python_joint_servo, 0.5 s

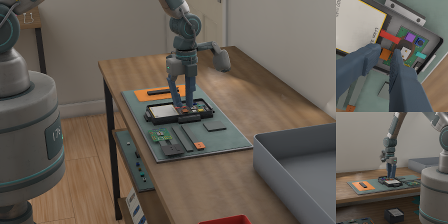R joints -29 50 101 -2 29 94, 514 268 52, 0 -1 -100, 89 45 0, 21. Torso joints 232. Base. Camera 574 -1356 706, -7 92 -39, 100 6 -4
arm.servo_j([-0.513, 0.866, 1.769, -0.029, 0.509, 1.645])
arm.gripper.move(0.021)
torso.move(0.232)
base.move(0.000, 0.000, 0.000)

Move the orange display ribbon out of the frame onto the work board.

arm.servo_j([-0.504, 0.825, 1.887, 0.041, 0.309, 0.960])
